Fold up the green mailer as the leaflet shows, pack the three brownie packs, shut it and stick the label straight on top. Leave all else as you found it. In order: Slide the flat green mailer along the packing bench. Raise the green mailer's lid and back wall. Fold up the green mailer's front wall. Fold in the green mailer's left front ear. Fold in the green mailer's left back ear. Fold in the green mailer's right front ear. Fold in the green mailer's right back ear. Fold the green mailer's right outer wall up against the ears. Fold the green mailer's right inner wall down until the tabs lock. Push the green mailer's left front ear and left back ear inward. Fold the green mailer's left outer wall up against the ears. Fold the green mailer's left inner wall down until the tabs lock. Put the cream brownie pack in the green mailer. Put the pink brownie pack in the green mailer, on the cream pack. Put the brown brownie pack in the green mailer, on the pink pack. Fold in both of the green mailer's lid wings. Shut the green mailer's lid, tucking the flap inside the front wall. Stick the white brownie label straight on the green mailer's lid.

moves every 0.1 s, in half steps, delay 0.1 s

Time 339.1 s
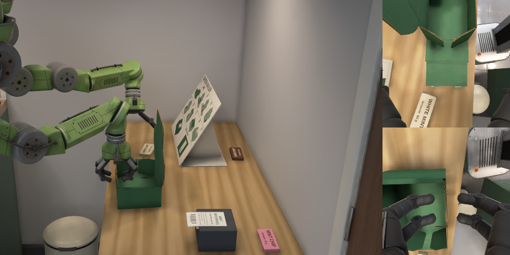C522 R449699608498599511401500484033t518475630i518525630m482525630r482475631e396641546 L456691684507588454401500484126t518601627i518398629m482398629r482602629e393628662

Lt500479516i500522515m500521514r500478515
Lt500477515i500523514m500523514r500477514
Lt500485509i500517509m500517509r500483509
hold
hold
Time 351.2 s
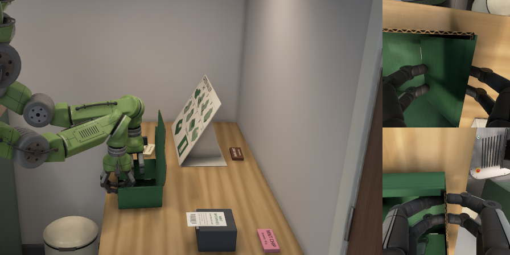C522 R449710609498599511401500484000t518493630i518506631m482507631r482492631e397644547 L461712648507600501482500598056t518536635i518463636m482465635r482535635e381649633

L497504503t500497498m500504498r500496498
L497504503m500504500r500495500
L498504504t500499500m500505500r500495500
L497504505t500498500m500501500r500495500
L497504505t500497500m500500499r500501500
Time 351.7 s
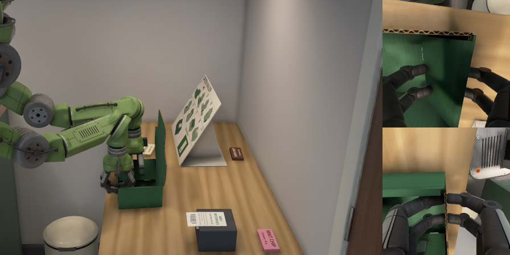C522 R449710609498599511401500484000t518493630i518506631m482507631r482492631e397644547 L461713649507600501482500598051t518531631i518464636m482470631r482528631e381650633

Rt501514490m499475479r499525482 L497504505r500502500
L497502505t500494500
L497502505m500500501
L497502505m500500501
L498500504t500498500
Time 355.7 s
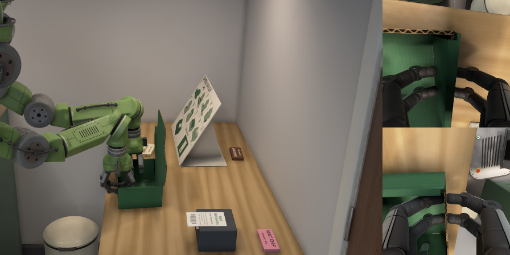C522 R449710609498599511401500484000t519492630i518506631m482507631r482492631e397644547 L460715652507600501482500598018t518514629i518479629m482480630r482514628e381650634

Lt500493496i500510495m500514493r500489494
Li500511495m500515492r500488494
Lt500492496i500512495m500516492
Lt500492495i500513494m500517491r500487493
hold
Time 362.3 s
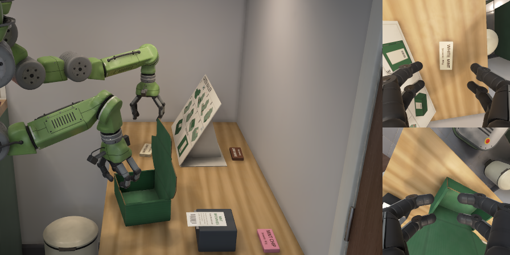C522 R458678568516598515432500573034t518475630i518525631m482525630r482475631e379634532 L467681712500600500401500516080t518548646i518452647m482452647r482547647e405619666

R500452460505578493500
R501468476502550496500e493496498 Le501518502
R499488490500520500500
Re523564509
Re521564509
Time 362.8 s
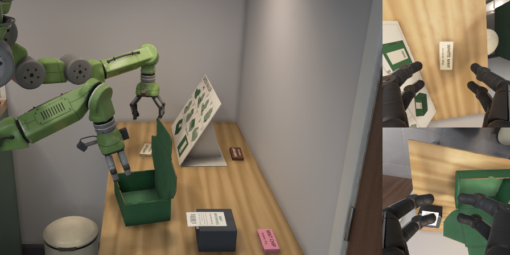C522 R459670562525597508471500596034t518475630i518525631m482525630r482475631e374631530 L467681712500600500401500516080t518548646i518452647m482452647r482548647e405622666

Re519562507
Re519564507
R496500498 L496498498
Re516562507 L496496498
R497500497
L497498500
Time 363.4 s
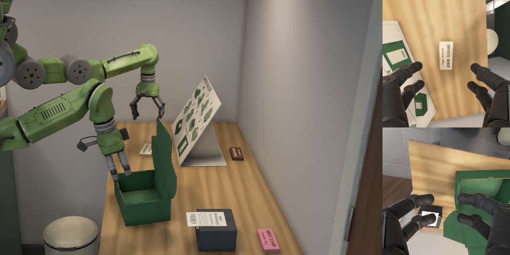C522 R459670562525597508471500596034t518475630i518525631m482525630r482475631e374631530 L467681712500600500401500516080t518548646i518452647m482452647r482548647e405622666

Re519564507
Re519564507
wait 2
R499504498 L499502498
R499516498e503522500 L499516498e503514500
R499532498e503540500 L499532498e503532500
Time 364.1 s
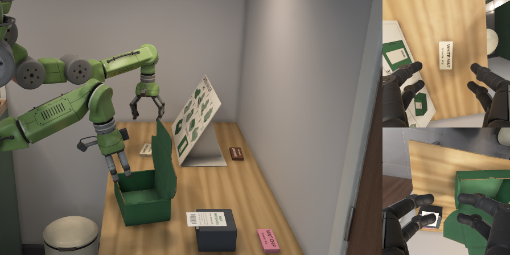C522 R459671561525597508471500596034t518475630i518525631m482525630r482475631e374631530 L467681712500600500401500516080t518548646i518452647m482452647r482548647e405622666

R497546500e500548500 L499546496e503546500
R499554498e499550498 L500550497e503548500
R497554497e499550498 L499552498e501550502
R497548497e500548500 L499546498e501548502
R499538498e503544500 L499536498e501542502
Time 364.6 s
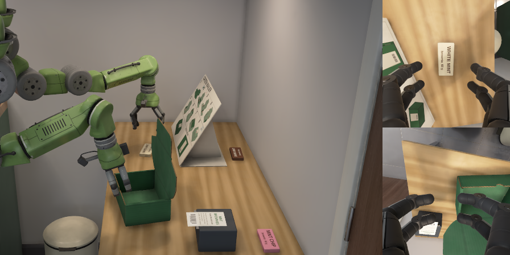C522 R459683561525597508471500596034t518475630i518525631m482525630r482475631e374643530 L467694712500600500401500516080t518548646i518452647m482452647r482548647e405633666

R499522498e504534502 L497522497e501530502
R499506498e503516500 Le501514502
Re501504502
hold
hold
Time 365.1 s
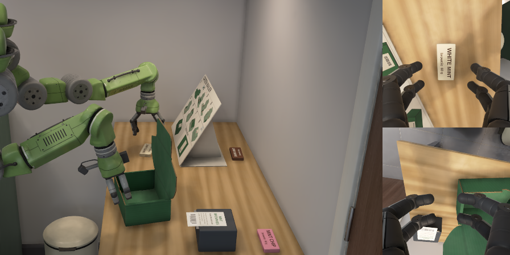C522 R459688561525597508471500596034t518475630i518525631m482525630r482475631e374650530 L467699712500600500401500516080t518548646i518452647m482452647r482548647e405640666

hold
L500540503t500494500i500505500m500505500r500495500
L501582507500498500500
L500594506t500495500i500505500m500505500r500495500
L500576503t500495500i500505500m500505500r500495500
L499544498i500505500m500505500r500495500
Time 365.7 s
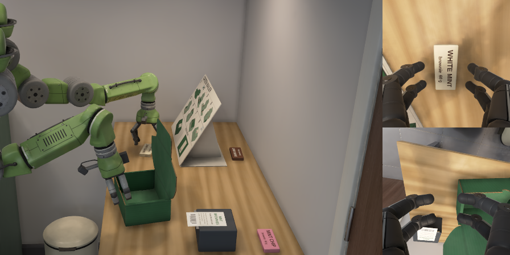C522 R459688561525597508471500596034t518475630i518525631m482525630r482475631e374650530 L467712713499600500401499515070t518543646i518456647m482457647r482543647e406643667

L499514498t500495500i500505500m500505500r500495500
L497500497t500495500i500505500m500505500r500495500
Lt500495500i500505500m500505500r500495500
Lt500495500i500505500m500505500r500495500
Lt500495500i500505500m500505500r500495500
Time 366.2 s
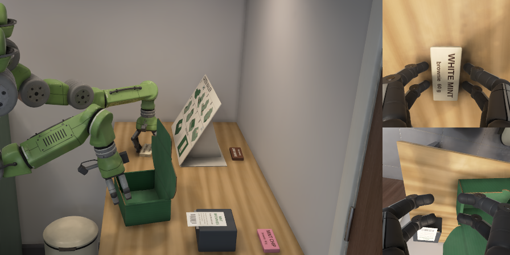C522 R459688561525597508471500596034t518475630i518525631m482525630r482475631e374650530 L467718713500600500401500516056t518535646i518463647m482463647r482536647e406645667

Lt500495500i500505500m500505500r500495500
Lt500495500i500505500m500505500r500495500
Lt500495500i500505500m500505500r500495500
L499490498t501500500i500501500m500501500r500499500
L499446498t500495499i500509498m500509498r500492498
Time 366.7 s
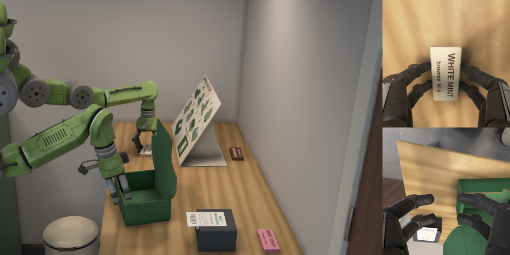C522 R459688561525597508471500596034t518475630i518525631m482525630r482475631e374650530 L467718713500600500401500516045t518529647i518468647m482468647r482530647e406645667

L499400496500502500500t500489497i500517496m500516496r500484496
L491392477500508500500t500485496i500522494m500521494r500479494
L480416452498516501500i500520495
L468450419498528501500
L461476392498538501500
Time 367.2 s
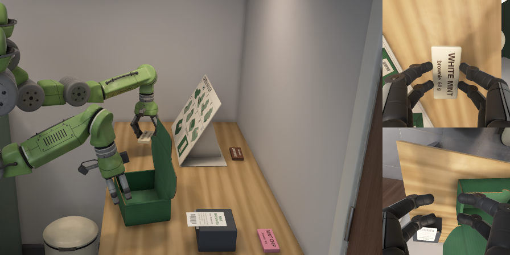C522 R459688562525597508471500596034t518475630i518525631m482525630r482475631e374650530 L466701710500600500402500519042t518528647i518470646m482470646r482529647e402641663

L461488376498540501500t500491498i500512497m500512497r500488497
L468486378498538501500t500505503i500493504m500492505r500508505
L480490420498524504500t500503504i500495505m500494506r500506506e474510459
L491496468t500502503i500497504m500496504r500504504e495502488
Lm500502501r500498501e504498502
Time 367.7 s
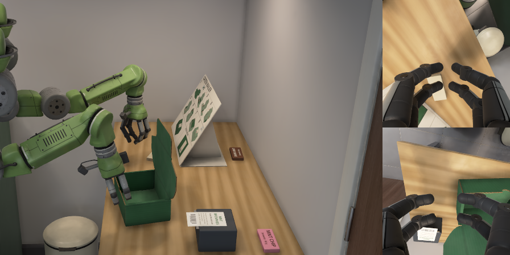C522 R459688561525597508471500596034t518475630i518525631m482525630r482475631e374650530 L457694682501600501413500550016t519517646i518485645m482485645r482514645e390648647

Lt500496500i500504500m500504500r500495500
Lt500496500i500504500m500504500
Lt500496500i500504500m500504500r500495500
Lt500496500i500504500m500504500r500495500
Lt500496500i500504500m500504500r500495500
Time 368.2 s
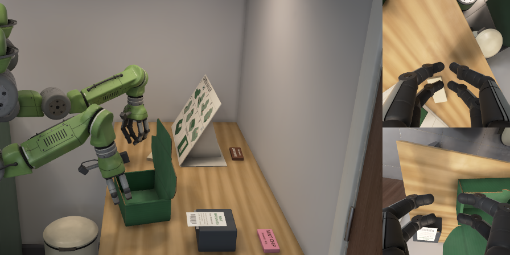C522 R459688562525597508471500596034t518475630i518525631m482525630r482475631e374650530 L457694681499600500413500550006t519512646i518489646m482489646r482510647e390647647

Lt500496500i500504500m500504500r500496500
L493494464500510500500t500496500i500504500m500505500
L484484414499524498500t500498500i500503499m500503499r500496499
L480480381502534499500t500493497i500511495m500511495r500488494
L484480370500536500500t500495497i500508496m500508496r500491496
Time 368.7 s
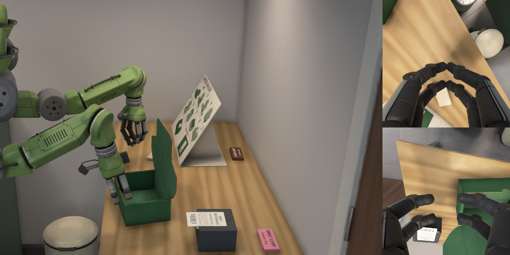C522 R459688562524597507471500596034t518475630i518525631m482525630r482475631e374650530 L456693673500600500418500557000t519507647i518493647m482493647r482506647e387648643

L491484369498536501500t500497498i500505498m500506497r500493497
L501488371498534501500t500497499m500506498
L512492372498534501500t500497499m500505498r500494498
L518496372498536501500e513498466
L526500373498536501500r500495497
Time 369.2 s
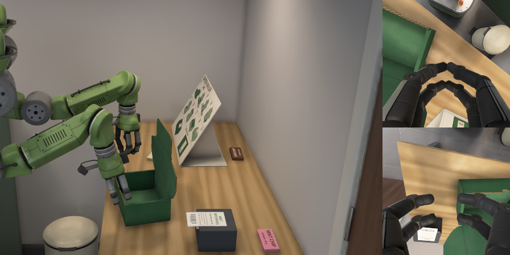C522 R459688561525597508471500596034t518475630i518525631m482525630r482475631e375650530 L455689640500600501439500580000t519507646i518494646m482493647r482505647e381647631

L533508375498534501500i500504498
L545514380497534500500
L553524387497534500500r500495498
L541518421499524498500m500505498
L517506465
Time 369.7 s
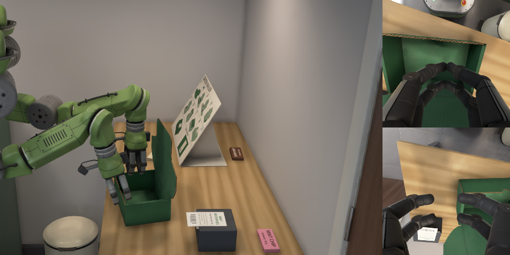C522 R459688561525597508471500596034t518475630i518525631m482525630r482475631e375651530 L464692611499600501465499593000t519507646i518494646m482493647r482505646e392646621

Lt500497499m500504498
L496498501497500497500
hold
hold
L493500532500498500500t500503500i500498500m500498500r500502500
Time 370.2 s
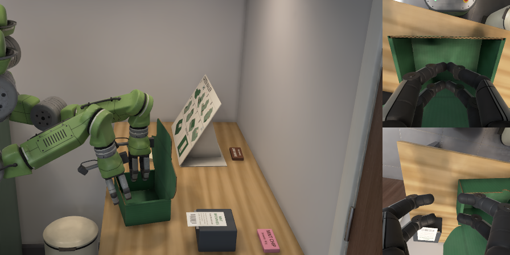C522 R459688561525597508471500596034t518475630i518525631m482525630r482475631e375651530 L468693603500600500472500596000t519507647i518494646m482493646r482505647e394647619

Re500498500 L484498574500492500500t500520502i500481502m500481502r500520502e482514528
L477500600500488500500t500532501i500466501m500467501r500535501
L474500609500488500500t500529499i500467500m500467499r500534499
L473500607500486500500t500518498m500479498r500522498
L471502608501484502500m500491499
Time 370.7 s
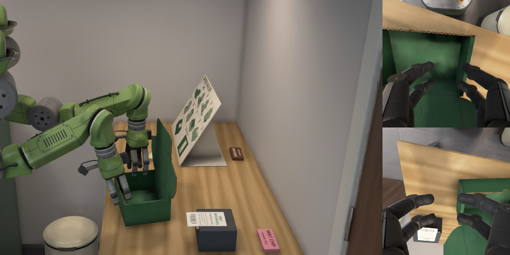C522 R459688561525597508471500596034t518475630i518525631m482525630r482475631e374650530 L464694621500600499465501594054t519536648i518466648m482465648r482534648e389649626

L470504604501482502500
L469506600501482502500r500501500
L466512599503478500500
Re500498500 L462516598502472499500t500499500m500501500r500499500e481518527
Re500496500 L464524594502462499500e484522524
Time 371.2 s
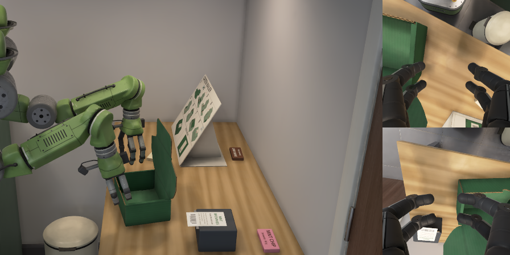C522 R459688561525597508471500596034t518475630i518525631m482525630r482475631e375650530 L456695649500600499450501587071t519544646i518456647m482456647r482544647e383651634

L468534590501450502500
L496536585501444502500
L530528582503444500500
L556514581503454500500
L566502581502464499500
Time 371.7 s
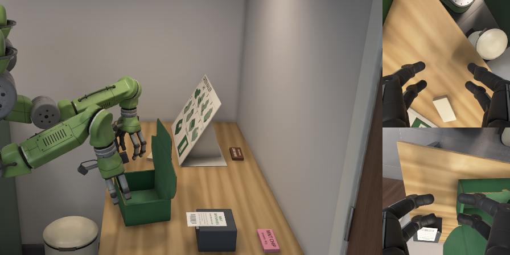C522 R459688561525597508471500596034t518475630i518525631m482525630r482475631e374650530 L454703673500600499418500557070t519543646i518456647m482457647r482543647e385654642

L567494582503474497500
L564488582503480497500
L563486583503482497500
L562484586503484497500
L545486562503490497500
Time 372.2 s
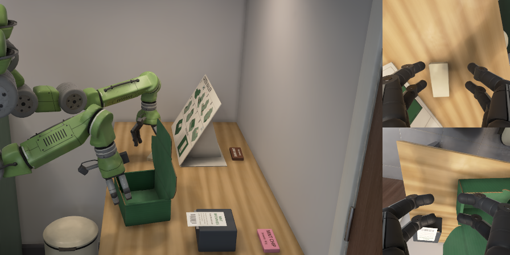C522 R459688561525597508471500596034t518475630i518525631m482525630r482475631e374650530 L470703695499600499406499535070t519543646i518456647m482457647r482543647e404644657

L522490526
hold
L499494496500500497500
hold
hold
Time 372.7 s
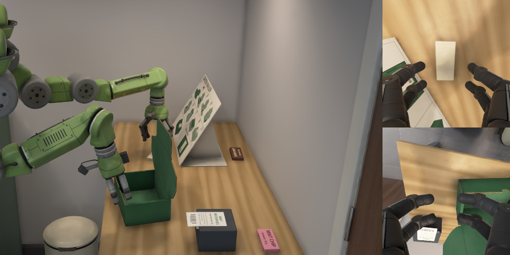C522 R459688561525597508471500596034t518475630i518525631m482525630r482475631e374650530 L476702704500600500405500530070t519543646i518456647m482457647r482543647e411637663

L500500497
hold
hold
L500498497
hold
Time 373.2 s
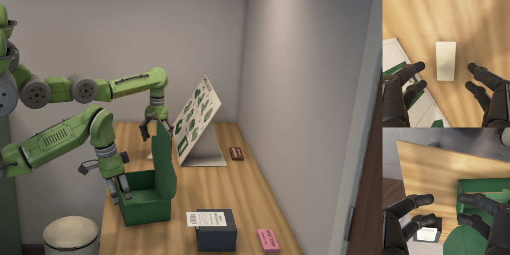C522 R459688561525597508471500596034t518475630i518525631m482525630r482475631e374650530 L477702703500600500405500530070t519543646i518456647m482457647r482543647e411638663

hold
L499538496
L499572496
L499578496
L500558497
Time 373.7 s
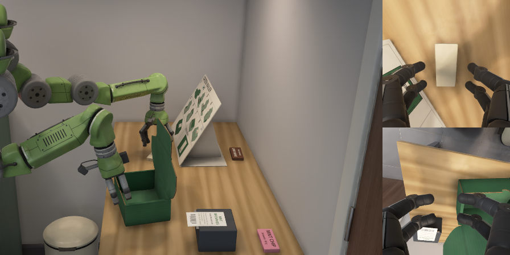C522 R459688561525597508471500596034t518475630i518525631m482525630r482475631e374650530 L477709703500600499405500530070t519543646i518456647m482457647r482543647e411640663

L497538497
L497520497
L499508498
hold
hold
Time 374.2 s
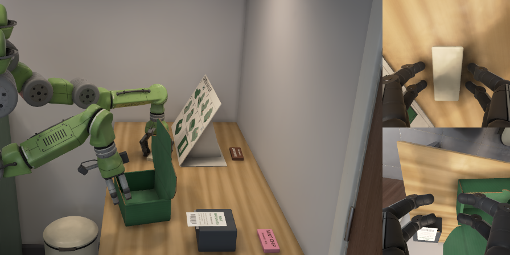C522 R459688561525597508471500596034t518475630i518525631m482525630r482475631e374650530 L477718703500600500405500530070t519543646i518457647m482457647r482544646e412642663

hold
L496502498t500495500i500505500m500505500r500495500
hold
L496500498t500495500i500505500m500505500
Lt500495500i500505500m500505500r500495500
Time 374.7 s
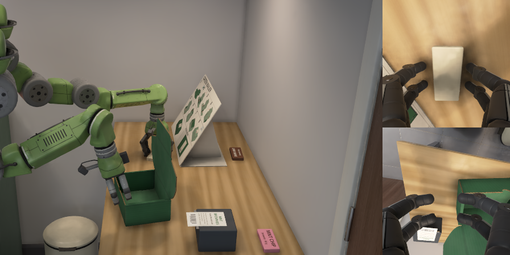C522 R459688561525597508471500596034t518475630i518525631m482525630r482475631e374650530 L477718703500600500405501530064t519539647i518459647m482460647r482542646e412643663

Lt500495500i500505500m500505500r500495500
Lt500495500i500505500m500505500r500495500
Lt500495500i500505500m500505500r500495500
Lt500495500i500505500m500505500r500495500
Lt500495500i500505500m500505500r500495500
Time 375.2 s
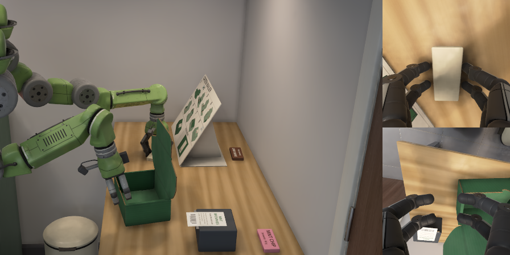C522 R459688561525597508471500596034t518475630i518525631m482525630r482475631e374650530 L477718703500600500405500530052t519533647i518465647m482464647r482536646e412643663

Lt500495500i500505500m500505500r500495500
Lt500501500i500501500m500505500r500495500
Lt500501500m500501500r500495500
Lt500498499i500502499m500502499r500499500
Lt500491498i500511498m500511498r500490498
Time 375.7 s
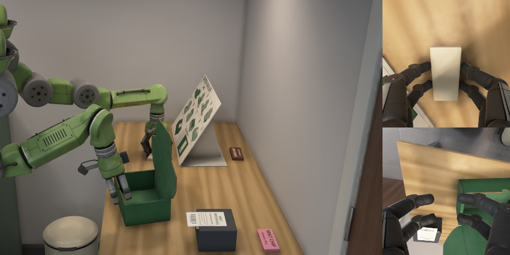C522 R459688561525597508471500596034t518475630i518525631m482525630r482475631e374650530 L477718703500600500405501530046t519530647i518468647m482468647r482530647e412643663

Lt500485496i500521495m500520495r500481495
Lt500482495i500526493m500525493r500476493
L499496498i500525493
L499478498
L499454498
L499430498
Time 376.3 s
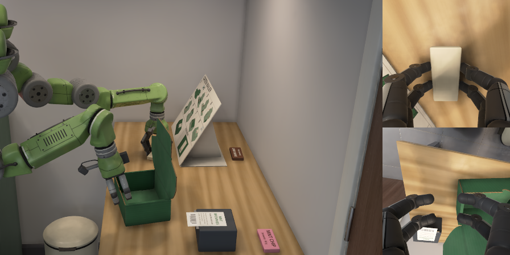C522 R459688562525597508471500596034t518475630i518525631m482525630r482475631e374650530 L477716703500600500405500530042t519528646i518469646m482470646r482529646e412642663

L496418495500504500500e496480495
L490426482500516500500e492494491
L480442464500528500500
L458454438501540502500
L440456417500546503500
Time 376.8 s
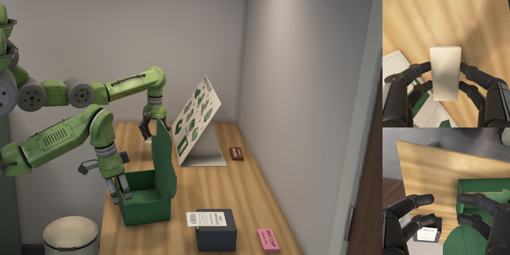C522 R459688562525597508471500596034t518475630i518525631m482525630r482475631e374649530 L474698698501600500410501543042t519528646i518469646m482470646r482529646e408641660

L433458402498544501500
L439460397498540501500
L447466391498536504500
L457470387498534504500
L469478382497532503500
